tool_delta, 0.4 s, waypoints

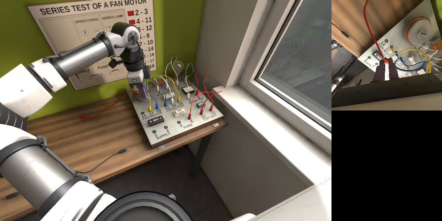R -87 396 456, 13 99 1, 2 -1 100, 11. Base. Camera 566, 0 74 68, 100 0 0

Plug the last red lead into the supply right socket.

R410432462499539537489 B500500500
